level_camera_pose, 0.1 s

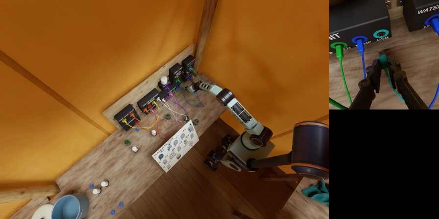R 177 1381 844, -37 84 40, 73 -1 68, 16. Base. Camera 1453, -3 91 40, 100 3 0
R544845461463584540573499568016 B500500500

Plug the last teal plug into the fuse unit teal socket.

R543846462463583541573499568000
